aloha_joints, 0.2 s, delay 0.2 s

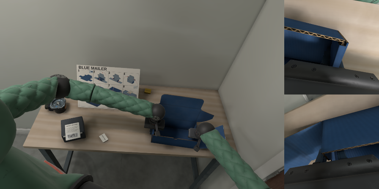R joints 32 60 -59 101 48 -55 30, 729 -413 889, 37 9 -93, -22 97 0, 26. L joints 58 10 -93 84 59 -79 91, 670 -174 870, 0 0 -100, -23 97 0, 9. Torso joints 933. Base. Camera 65 -263 1882, 64 19 -75, 35 -93 7
[1.016, 0.173, -1.624, 1.467, 1.026, -1.374, 1.595, 0.08, 0.558, 1.041, -1.025, 1.762, 0.841, -0.955, 0.517, 0.23, 0.933, 0.000, 0.000, 0.000]

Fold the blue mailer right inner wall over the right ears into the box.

[1.014, 0.175, -1.625, 1.467, 1.020, -1.368, 1.597, 0.08, 0.603, 1.147, -1.010, 1.867, 0.965, -1.007, 0.496, 0.18, 0.933, 0.000, 0.000, 0.000]
